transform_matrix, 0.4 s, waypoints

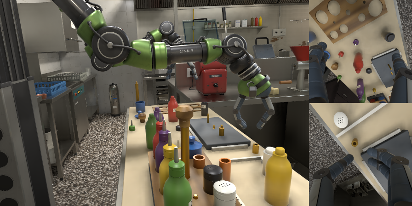R 722 -263 1006, -1 1 -100, -89 45 1, 28, tips 0 -23 146, 12 21 146, -12 22 147. L 609 198 1108, 0 0 -100, 83 -56 0, 126, tips 0 75 145, 12 -74 147, -12 -74 147. Base. Camera 366 -873 1238, 9 97 -23, 99 -11 -5
right matrix: -0.451 -0.893 -0.006 0.722 -0.893 0.450 0.009 -0.263 -0.006 0.009 -1.000 1.006; gripper: 0.028; thumb: 0.000 -0.023 0.146; index: 0.012 0.021 0.146; middle: -0.012 0.022 0.147
left matrix: 0.563 0.827 0.001 0.609 0.827 -0.563 0.000 0.198 0.001 0.001 -1.000 1.108; gripper: 0.126; thumb: 0.000 0.075 0.145; index: 0.012 -0.074 0.147; middle: -0.012 -0.074 0.147
base: 0.000 0.000 0.000

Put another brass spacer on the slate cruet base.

right matrix: -0.322 -0.947 0.004 0.732 -0.947 0.322 -0.004 -0.282 0.003 -0.005 -1.000 0.964; gripper: 0.027; middle: -0.012 0.022 0.146
left matrix: 0.563 0.827 0.001 0.609 0.827 -0.563 0.001 0.198 0.001 0.000 -1.000 1.108
